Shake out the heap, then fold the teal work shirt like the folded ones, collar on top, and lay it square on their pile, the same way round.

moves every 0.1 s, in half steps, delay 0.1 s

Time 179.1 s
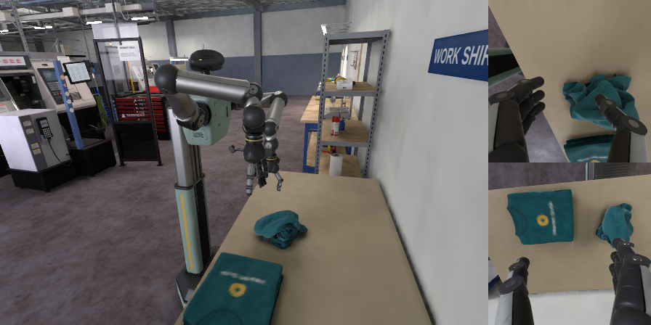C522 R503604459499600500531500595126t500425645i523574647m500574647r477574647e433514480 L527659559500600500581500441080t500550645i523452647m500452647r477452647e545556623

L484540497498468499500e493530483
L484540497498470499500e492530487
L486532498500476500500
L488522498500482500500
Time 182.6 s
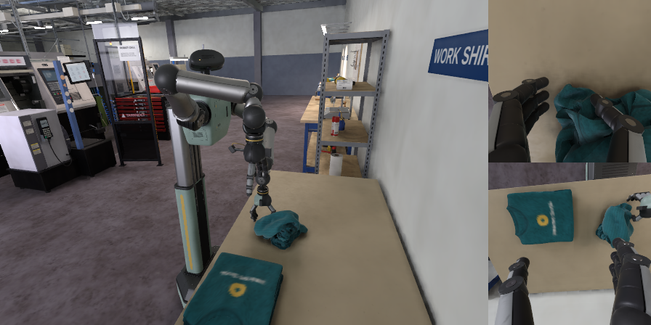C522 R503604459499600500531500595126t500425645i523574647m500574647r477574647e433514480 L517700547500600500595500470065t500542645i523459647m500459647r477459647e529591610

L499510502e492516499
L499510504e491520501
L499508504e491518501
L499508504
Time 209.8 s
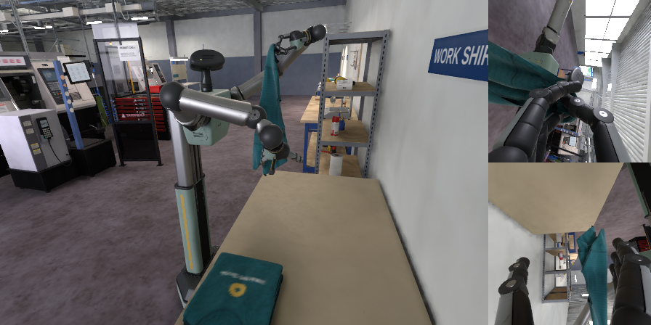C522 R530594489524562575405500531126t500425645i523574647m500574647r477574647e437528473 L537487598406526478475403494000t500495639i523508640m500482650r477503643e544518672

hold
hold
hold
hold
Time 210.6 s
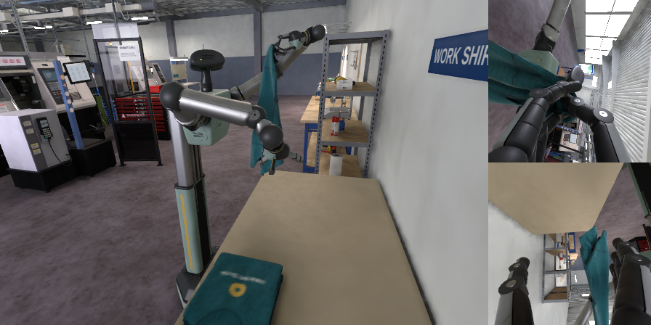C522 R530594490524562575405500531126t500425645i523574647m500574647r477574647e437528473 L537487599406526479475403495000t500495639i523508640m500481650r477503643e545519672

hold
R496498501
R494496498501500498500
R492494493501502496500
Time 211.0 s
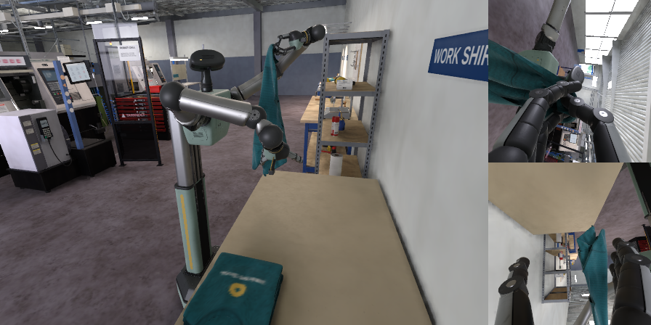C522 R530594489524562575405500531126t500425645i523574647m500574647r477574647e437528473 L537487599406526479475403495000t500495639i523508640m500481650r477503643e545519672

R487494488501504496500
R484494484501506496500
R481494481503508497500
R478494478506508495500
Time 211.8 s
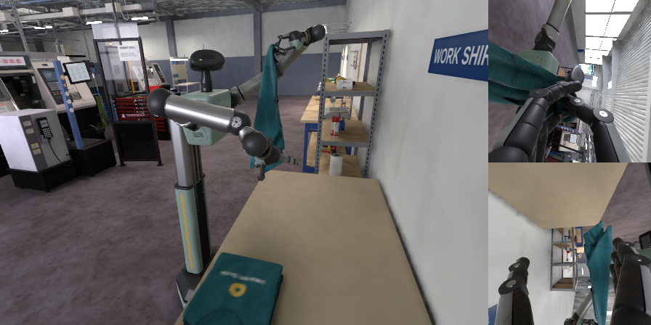C522 R523593479536555576409504540126t500425645i523574647m500574647r477574647e426532471 L537487599406526479475403495000t500495639i523508640m500481650r477503643e545519672

R471504478511510491500e468532494
R471508480513508492500e471536493
R473512485514508490500e470542495
R477516493516508488500e471548497
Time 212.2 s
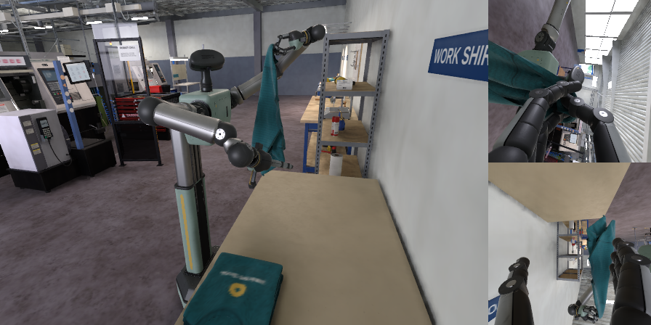C522 R517594474545545577412506547126t500425645i523574647m500574647r477574647e418539470 L536487599406526479475403495000t500495639i523508640m500481650r477503643e545519672

R481518500516504488500
R485522508516502488500
R491524516519502487500
R499524523521500486500
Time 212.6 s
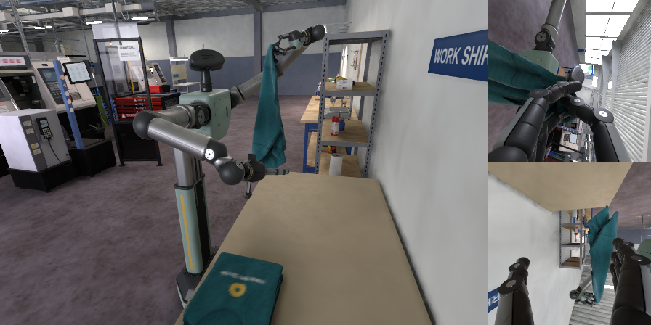C522 R514599473551530581415507551126t500425645i523574647m500574647r477574647e413550469 L536487599406526479475403495000t500495639i523508640m500481650r477503643e545519672

R507524532519496487500
R514526542519494487500
R521524553521492488500
R527518559521488488500 L496498505
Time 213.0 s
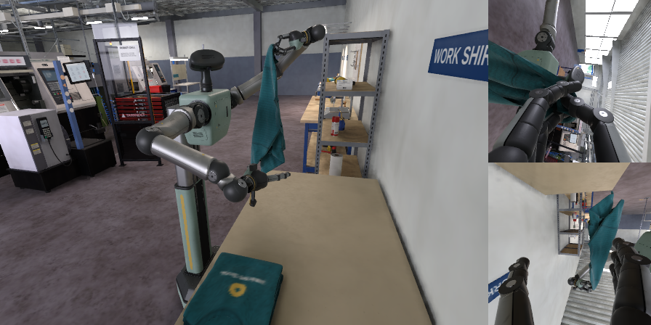C522 R517605480551512585414508550126t500425645i523574647m500574647r477574647e413564468 L537487599406526479475403495000t500495639i523508640m500481650r477503643e545519672

R538516567519484487500
R542514572518484489500
R543512575518482491500
R541512582517478493500
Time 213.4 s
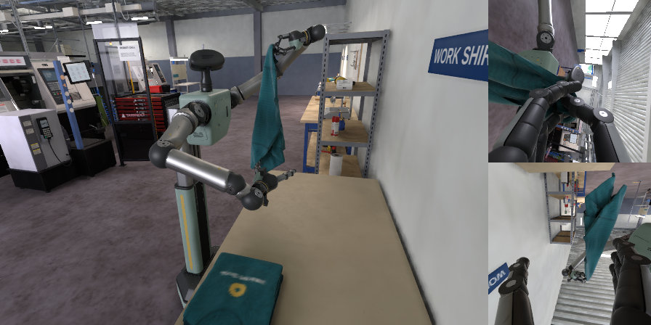C522 R527609496539493592408508539126t500425645i523574647m500574647r477574647e425580469 L537487599406526479475403495000t500495639i523508640m500481650r477503643e545519672

R542506585514476494500e574532505
R540504584512474495500e577522508
R538502585508472496500e585514510
R533500586505470497500e588508513
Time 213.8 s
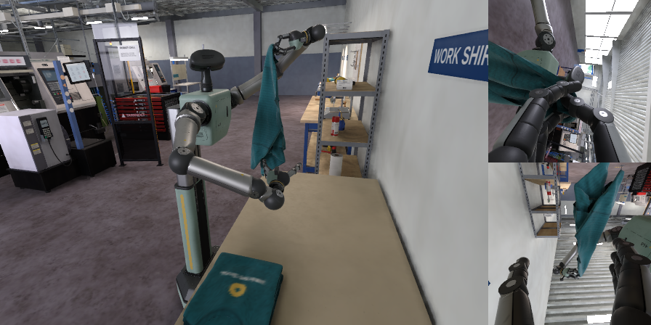C522 R534610512522483596403509523126t500425645i523574647m500574647r477574647e437584470 L537487599406526479475403495000t500495639i523508640m500481650r477503643e545519672

R529498581500470500500
R526498577496472501500
R521496574494472500500
R514494567492472499500
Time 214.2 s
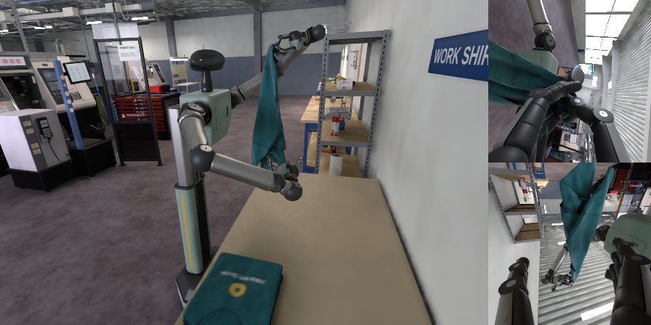C522 R541610531497484599400509498126t500425645i523574647m500574647r477574647e460582474 L537487599406526479475403495000t500495639i523508640m500481650r477503643e545519672

R511492558488472498500
R510494549485474500500e568468524
R506492542483476501500
R502494534483478501500
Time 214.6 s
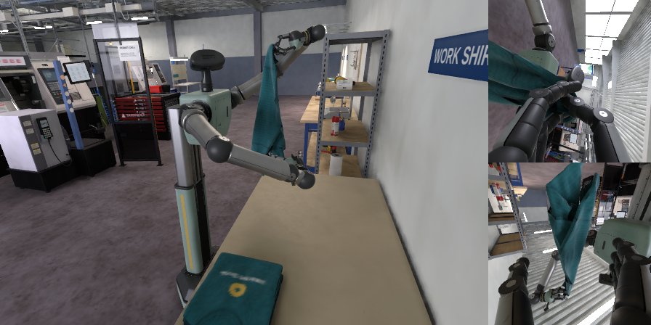C522 R543609542477494597403508477126t500425645i523574647m500574647r477574647e474575478 L537487599406526479475403495000t500495639i523508640m500481650r477503643e545518672

R502492528484480499500
R501494523484482499500
R501494517484484499500
R501494511484486499500
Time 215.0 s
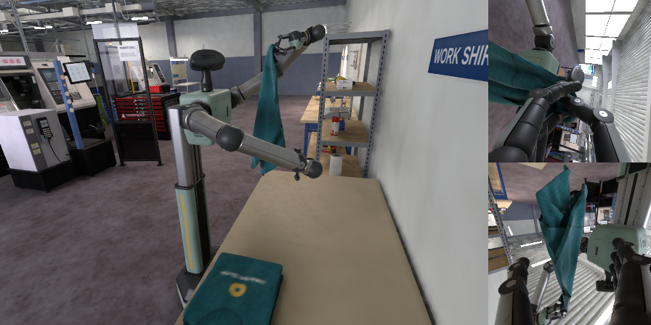C522 R543609546465504593407505464126t500425645i523574647m500574647r477574647e481568481 L537487599406526479475403495000t500495639i523508640m500481650r477503643e545518672

R500492506485488500500
R498494506487490500500e522482515 Le500500494
R499494504488492498500
R499496502492494499500
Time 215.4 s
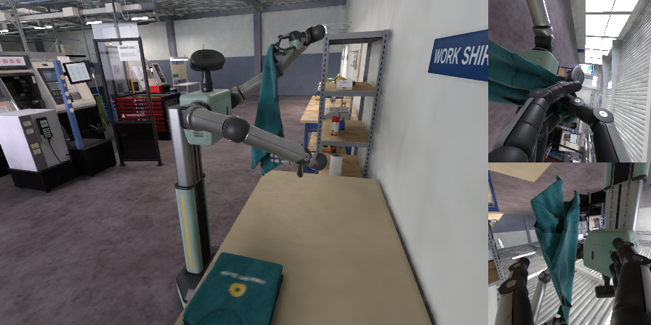C522 R543608547457514589410501456126t500425645i523574647m500574647r477574647e486561485 L537487599406526479475403495000t500495639i523508640m500481650r477503643e545518672

R499496502494496500500
hold
hold
R495498503
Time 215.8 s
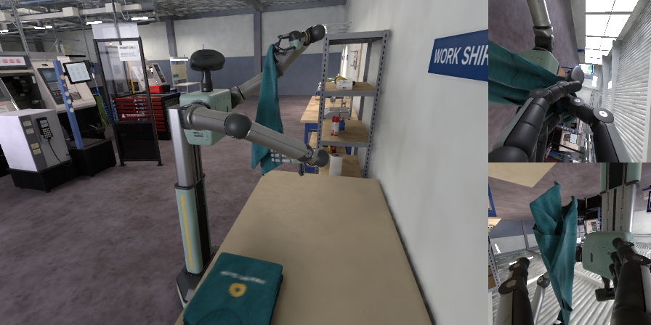C522 R544608547455517588411500454126t500425645i523574647m500574647r477574647e488558487 L537487599406526479475403495000t500495639i523508640m500481650r477503643e545518672

hold
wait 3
R497500501
R496500499
hold
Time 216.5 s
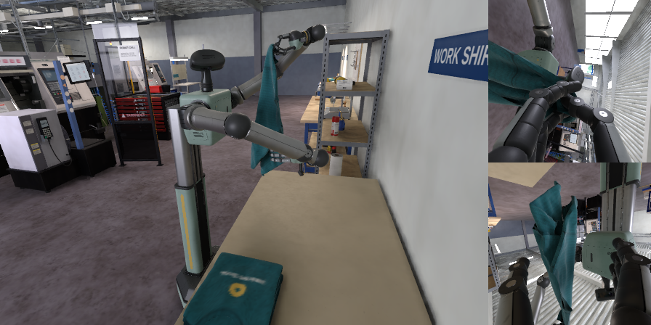C522 R543608547455517588411500454126t500425645i523574647m500574647r477574647e488558487 L537487599406526479475403495000t500495639i523508640m500481650r477503643e545518672

hold
hold
R497500510t500503500i500497500m500497500r500497500
R494502519t500506500i500494500m500494500r500494500
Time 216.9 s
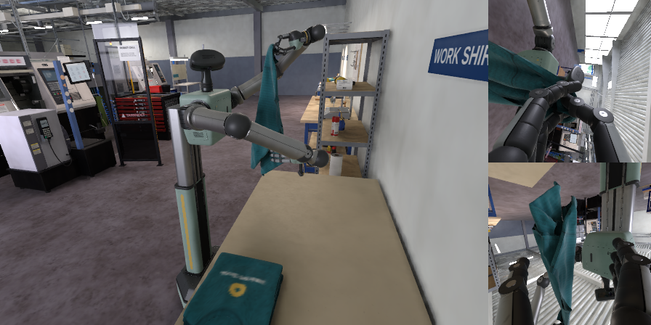C522 R543608547455517588411500454126t500425645i523574647m500574647r477574647e488558487 L537487599406526479475403495000t500495639i523508640m500481650r477503643e545518672

R491504529t500509500i500491500m500491500r500491500
R489504534t500511500i500490500m500490500r500490500
R488504538t500510500i500489500m500489500r500489500
R488506538t500508500i500489500m500489500r500489500
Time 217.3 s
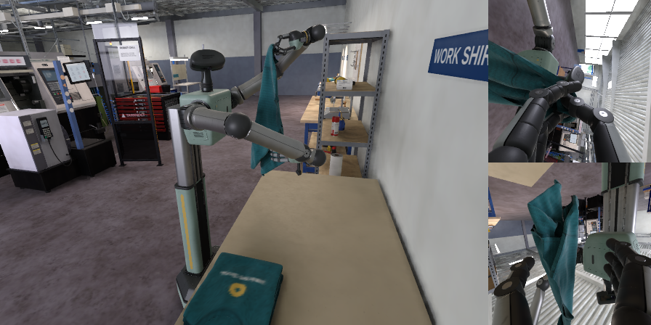C522 R541609554455517587411500454107t500437646i523561647m500561647r477561647e488557487 L537487599406526479475403495000t500495639i523508640m500481650r477503643e545518672

R488506538t500506499i500489499m500489499r500489499
R488506536t500505499i500489499m500489499r500489499
R488506538t500506500i500489500m500489500r500489500
R490506537499500497500t500508499i500495500m500495500r500495500
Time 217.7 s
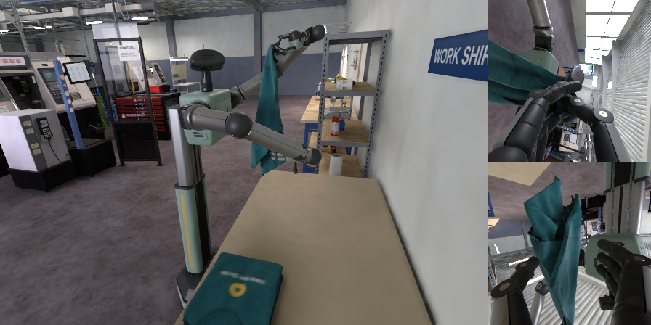C522 R539611562455517587411500454087t500443645i523548646m500548646r477548646e489557488 L537487599406526479475403495000t500495639i523508640m500481650r477503643e545518672

R490504537t500509499i500495500m500495500r500495500
R488504536t500510500
R491504529t500501500i500497500m500497500r500497500
R491502520t500512500i500491500m500491500r500491500
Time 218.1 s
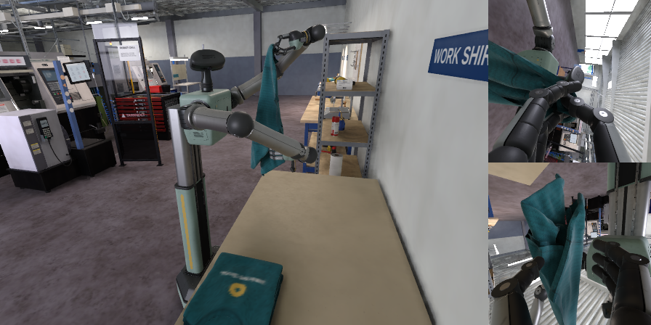C522 R538612569455518587411500454075t500451645i523544646m500544646r477544646e490557488 L537487599406526479475403495000t500495639i523508640m500481650r477503643e545518672

R494500511t500501500i500499500m500499500r500499500
Rt500503500i500501500m500501500r500501500
hold
hold
R493498508t500502500i500498500m500498500r500498500
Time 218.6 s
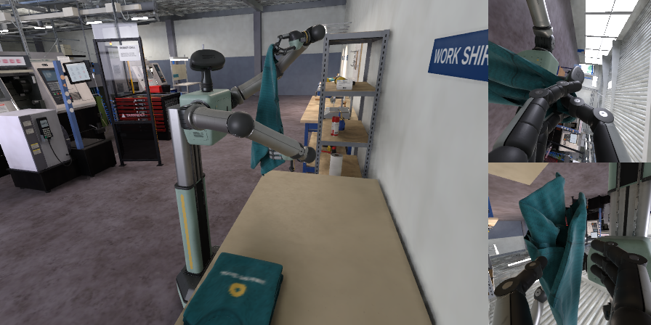C522 R537612571455518587411500454069t500455645i523542646m500542646r477542646e490557489 L537487599406526479475403495000t500495639i523508640m500481650r477503643e545518672

R488500517t500505500i500494500m500494500r500494500
R485500527t500508500i500490500m500490500r500490500
R483500534t500511500i500494500m500494500r500494500
R480500536t500506500i500495500m500495500r500495500
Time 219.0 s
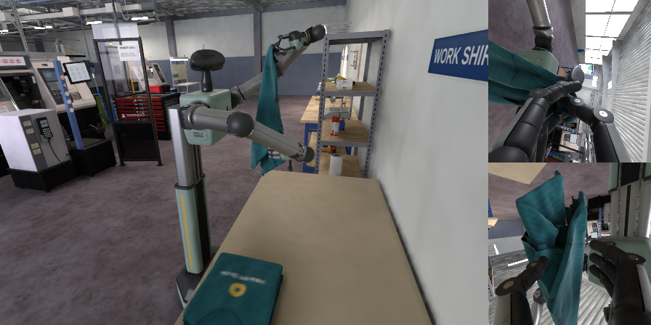C522 R535613575455518587411500454059t500459645i523536646m500536646r477536646e491556489 L537487599406526479475403495000t500495639i523508640m500481650r477503643e545518672

R480500536t500505500i500496500m500496500r500496500
R480500536t500501500i500499500m500499500r500499500
R479500533t500508499i500496500m500496500r500496500
R479500533t500502500i500499500m500499500r500499500
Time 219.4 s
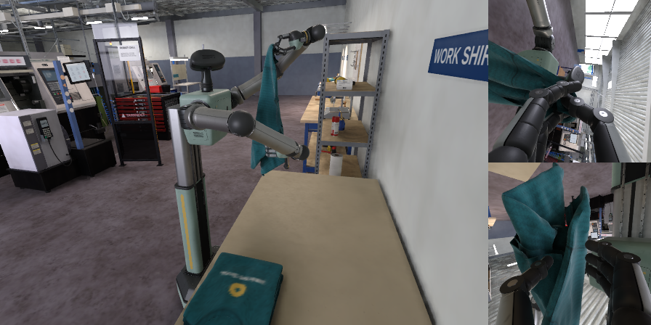C522 R531613582455518587411500454050t500465645i523532646m500532646r477532646e491556490 L537487599406526479475403495000t500495639i523508640m500481650r477503643e545518672

R480500536t500503500i500498500m500498500r500498500
R480500536499500502500
R481500534
R483500528
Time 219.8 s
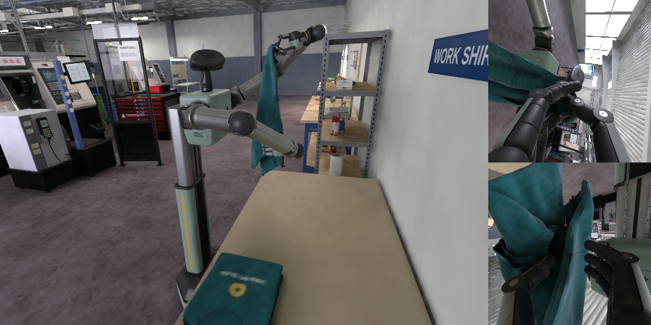C522 R527613589455517587411500454045t500468645i523531647m500531647r477531647e492556490 L537487599406526479475403495000t500495639i523508640m500481650r477503643e545518672

R487500521
R493500510
hold
hold
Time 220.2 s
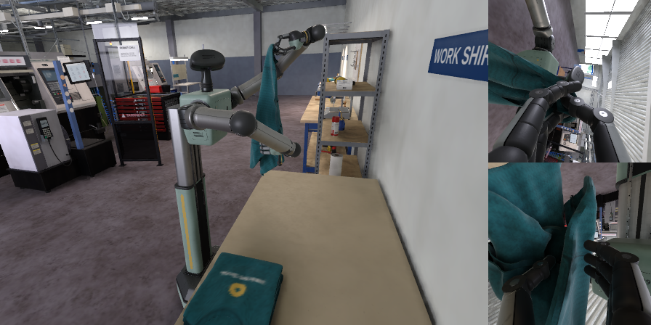C522 R525613594454517587411499454045t500468645i523531647m500531647r477531647e493556491 L537487599406526479475403495000t500495639i523508640m500481650r477503643e545518672

hold
hold
hold
hold
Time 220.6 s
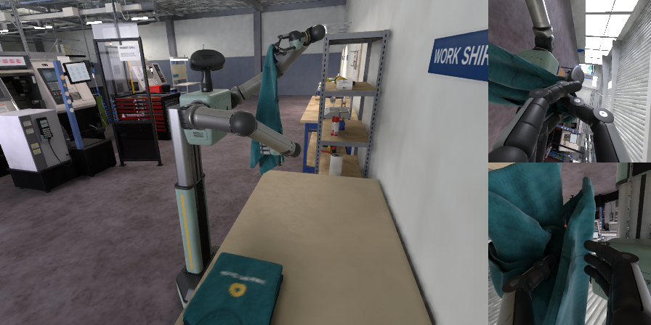C522 R525613594455517587411499454045t500468645i523531647m500531647r477531647e493556491 L537487599406526479475403495000t500495639i523508640m500481650r477503643e545518672

hold
Rt500503500i500497500m500497500r500497500
Rt500502500i500499500m500499500r500499500
Rt500509498i500495499m500495499r500495499
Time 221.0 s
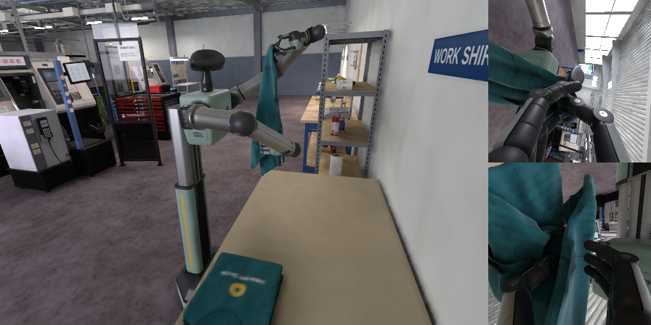C522 R525613594455517587411499454044t500469645i523530647m500530647r477530647e493556491 L537487599406526479475403495000t500495639i523508640m500481650r477503643e545518672

Rt500502500i500498500m500498500r500498500
Rt500505499i500497500m500497500r500497500
Rt500498501i500500501m500500501r500500501
Rt500501500i500498500m500498500r500498500
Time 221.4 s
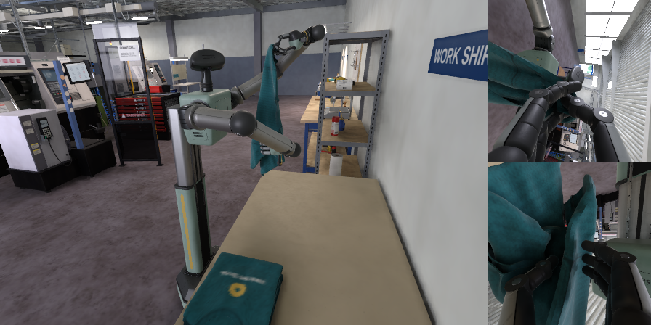C522 R525613594455517587411499454036t500473644i523527646m500527646r477527646e493556491 L537487599406526479475403495000t500495639i523508640m500481650r477503643e545518672

Rt500500501i500499500m500499500r500499500
Rt500507498i500496499m500496499r500496499
Rt500501500i500498500m500498500r500498500
Rt500504499i500498500m500498500r500498500
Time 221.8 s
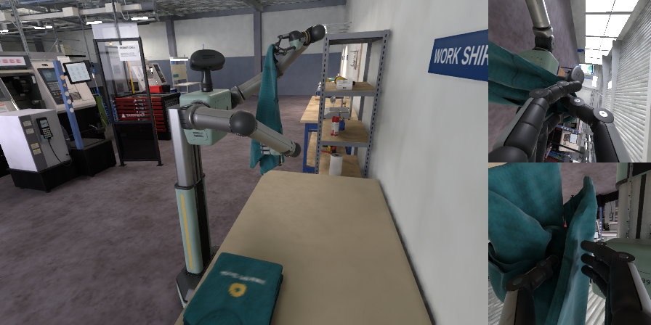C522 R525613594455517587411499454033t500474645i523525646m500525646r477525646e493556491 L537487599406526479475403495000t500495639i523508640m500481650r477503643e545518672

Rt500510497i500495499m500495499r500495499
Rt500501501i500499500m500499500r500499500
Rt500501501i500496500m500496500r500496500
Rt500502500
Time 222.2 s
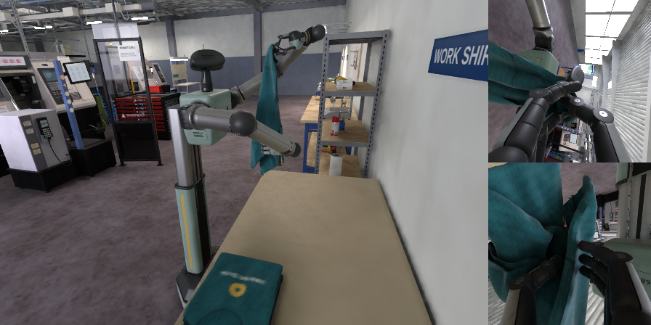C522 R525613594455517587411499454023t500481643i523522646m500522646r477522646e493556491 L537487599406526479475403495000t500495639i523508640m500481650r477503643e545518672

Rt500513495i500493498m500493498r500493498
Rt500523490i500488496m500488496r500488496
Rt500527487i500485495m500485495r500485495
Ri500487496m500487496r500487496
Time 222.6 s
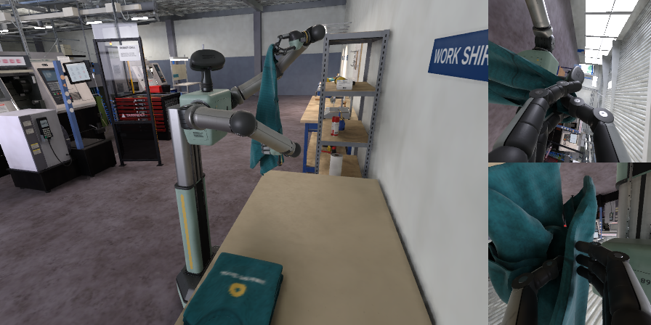C522 R525613594455517587411499454009t500489641i523516645m500516645r477516645e493556491 L537487599406526479475403495000t500495639i523508640m500481650r477503643e545518672

Rt500514493i500490498m500488497r500490498
Rt500513493i500493498m500485495r500493498
Rt500512494i500495499m500483494r500495499
Ri500496499m500482494r500495499
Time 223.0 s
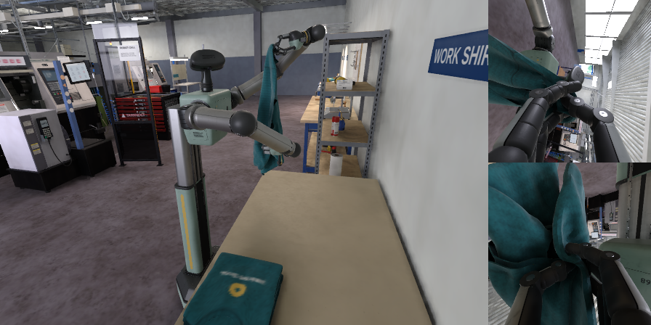C522 R525613594455517587411499454000t500501636i523502641m500515646r477503641e493556491 L537487599406526479475403495000t500495639i523508640m500481650r477503643e545518672

Rt500511494i500496499m500481493
Rt500511494m500480493r500496499
Rt500512493m500479492r500496498
Ri500498500r500495498
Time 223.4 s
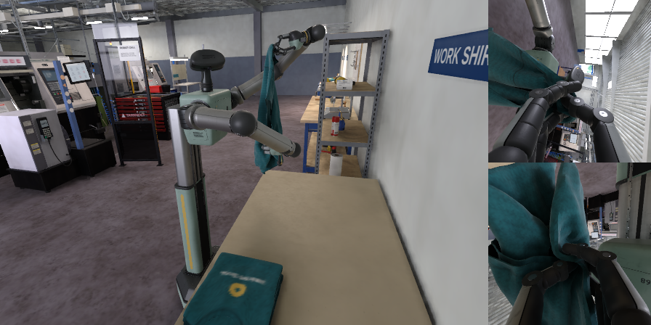C522 R525613594455517587411499454000t500503636i523498640m500516647r477500641e493556491 L537487599406526479475403495000t500495639i523508640m500481650r477503643e545518672

Rt500512493i500498500m500478491
Ri500498500
Rt500512493m500477491
Ri500498500r500496499
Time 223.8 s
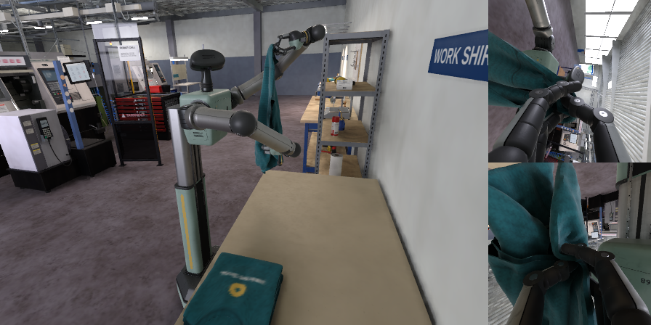C522 R525613594455517587411500454000t500504637i523497640m500517648r477499641e493556491 L537487599406526479475403495000t500495639i523508640m500481650r477503643e545518672

Rt500512492
Rt500513492i500498499m500476490r500495498
Ri500498499m500475490
Rr500495498
